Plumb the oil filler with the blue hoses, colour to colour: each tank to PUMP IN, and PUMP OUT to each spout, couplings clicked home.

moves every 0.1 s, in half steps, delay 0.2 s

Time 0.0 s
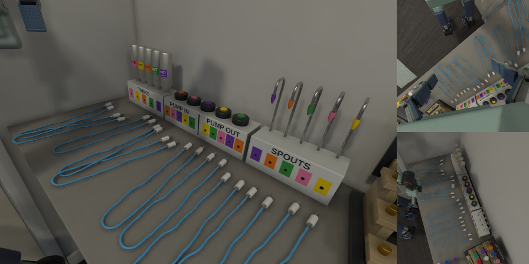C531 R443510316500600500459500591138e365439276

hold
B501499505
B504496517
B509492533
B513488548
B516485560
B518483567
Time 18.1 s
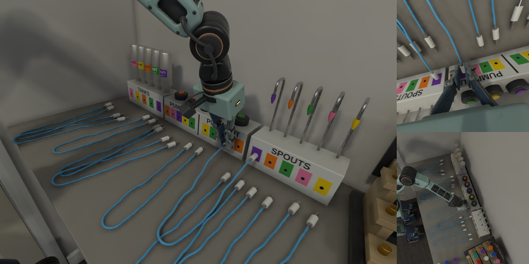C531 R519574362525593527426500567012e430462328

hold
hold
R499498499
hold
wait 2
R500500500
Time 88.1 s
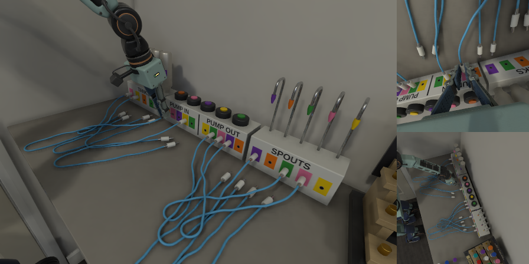C531 R472572398525593527426500567012e399455336

hold
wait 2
R490500490
R481502477
R477510472499500501500
R478520477
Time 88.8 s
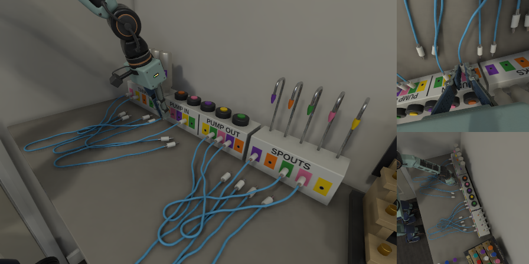C531 R471573398525593527426501567012e398455336

R488528487
R496528496
R499530499
R500526500
R500514500
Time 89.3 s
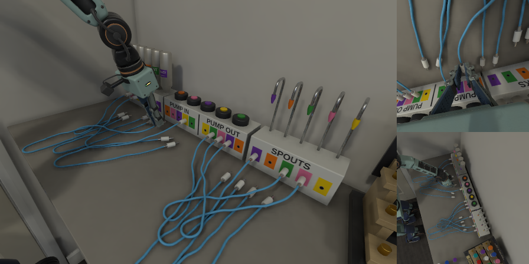C531 R467578393524593526426500567012e398454335

hold
hold
R500500500500500500510
R500500500500500500507
hold
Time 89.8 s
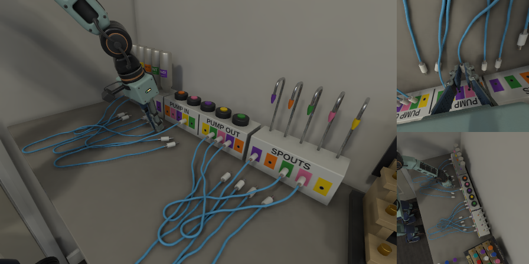C531 R467581393524593526426500567012e400455336

hold
hold
hold
R499484499
R497468497
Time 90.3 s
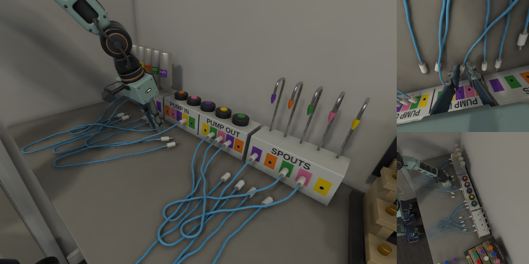C531 R467581393524593526426500567019e400455336

R495450494
R493444493500502500500
R493456496500512500500
R493474498500522500500e459500506
R493490501499528499500
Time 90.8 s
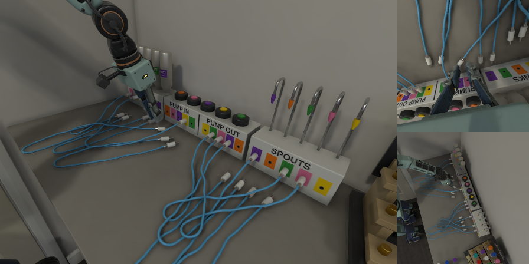C531 R466570391525593526427500568019e396451331

R494498503499532499500
R496502504499534499500
R496504501500534500500
R494504503500530500500
R496502501500526500500
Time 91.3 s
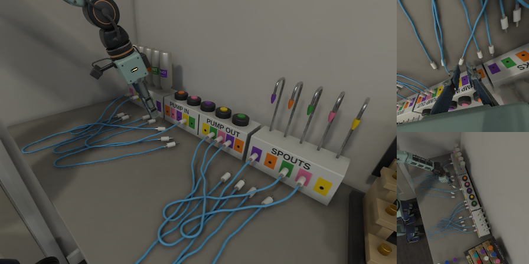C531 R464568392532593518449501586019e384453335

R497502503499520499500
R497502500500514500500
R500502500500508500500
hold
R499500501
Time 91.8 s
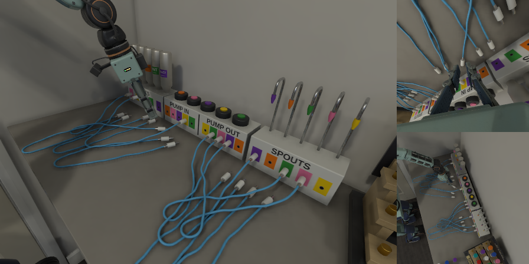C531 R463569392535593511467501594019e378458341

hold
hold
R501502501500508500500
R501504504500518500500
R501506507500526500500
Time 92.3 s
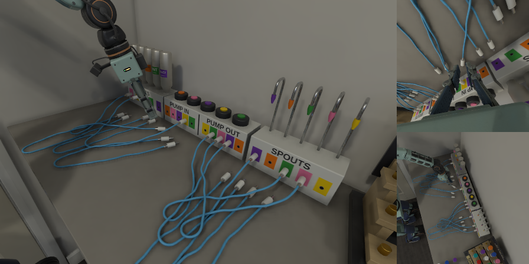C531 R463569392535593511468501595019e377458341

R504508507499532499500
R508520506499530499500
R511534506501522499500
R517542503501512499500
R517544500
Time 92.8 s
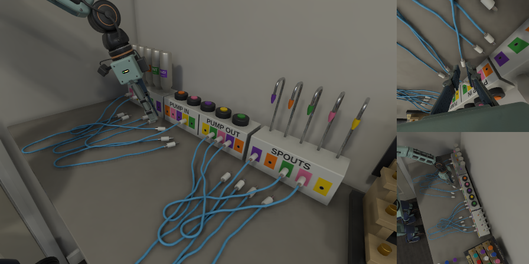C531 R465572394537593501492502600019e373467349

R514536500
R508526500
R504514502
hold
hold
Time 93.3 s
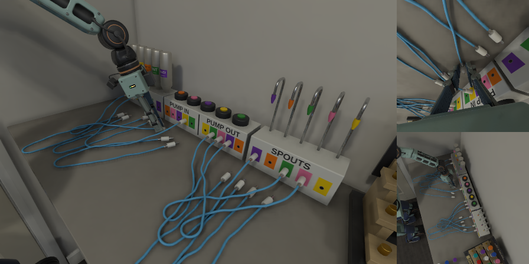C531 R468582394538593500495502600019e376472355

R500500500500500500481
hold
hold
hold
hold
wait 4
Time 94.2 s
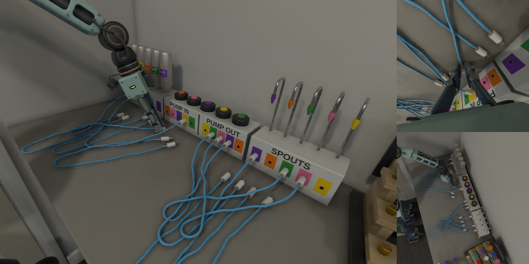C531 R468582394538593500495501600013e376473356

hold
R499480499e495496494
R499462499e490486487
R497454497501492501500e496474479
R501460499500482500500e504468472
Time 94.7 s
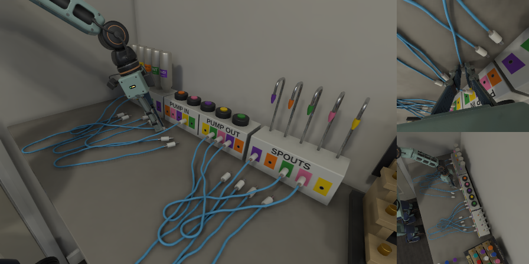C531 R468581394538593500495501600012e376472355

R501474501500472500500e515466469
R503488503500466500500
R503498503500464500500
R503500503500462500500
R503498503500464500500
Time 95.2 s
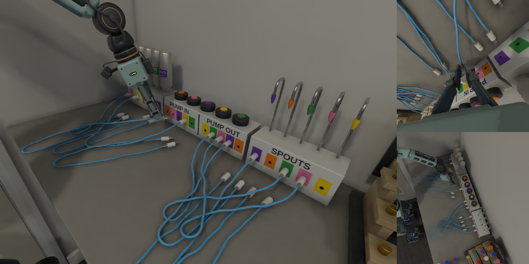C531 R468572394536593508477501597012e378464348

R503498503501464501500
R503500503501464501500
R504500504500462500500
R504500504500464500500
R505500506501466501500
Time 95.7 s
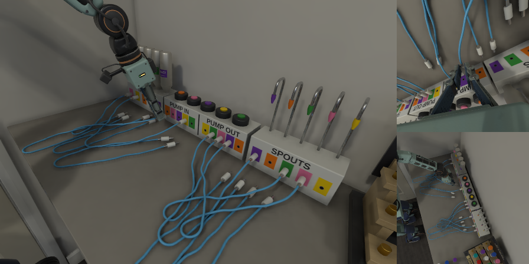C531 R469572395531593520445501583012e389456339

R511504512501476501500
R515508519500488500500
R511508514
hold
R499500499
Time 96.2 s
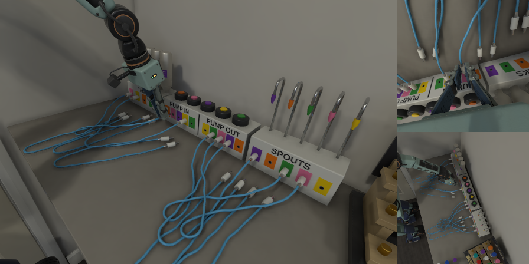C531 R471573398525593527426500567012e399455336

hold
hold
hold
R503500500
R504502502
R503502503
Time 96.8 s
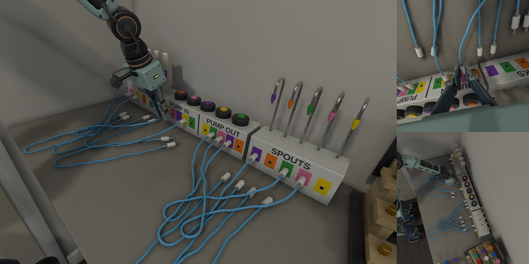C531 R472574398525593527426501567012e399455336

R504500504
R505500506
R508500509
R510500510
R508498509
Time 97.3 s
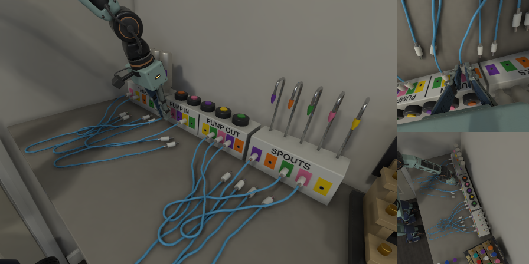C531 R473574399525593527426501567012e400456337

R508498509
hold
hold
R512498513503500497500
R519496520504500496500
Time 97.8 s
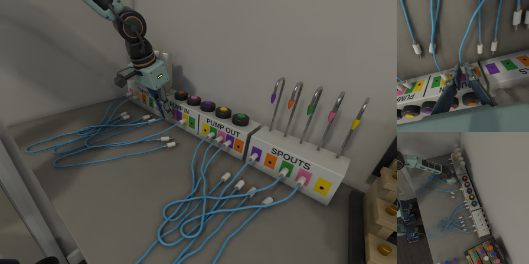C531 R474574400524593526426501567012e401457339

R523494528507500493500
R525492529509500492500
R529492533509500492500
R530490535
R530490535510500490500
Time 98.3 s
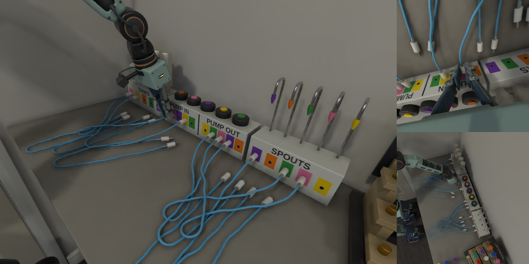C531 R475574401525593526426501567012e401458340

R522490526
R511494512507500496500
R497498497501500499500
R495498494500500500500
hold
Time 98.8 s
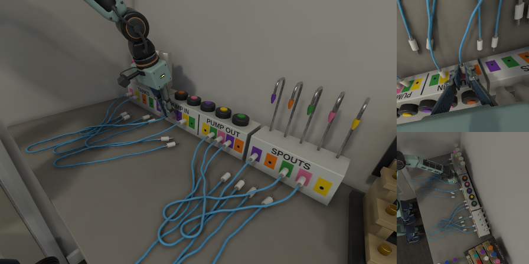C531 R476574402525593527426501567012e402458340

hold
R499498499500500500500
hold
hold
hold
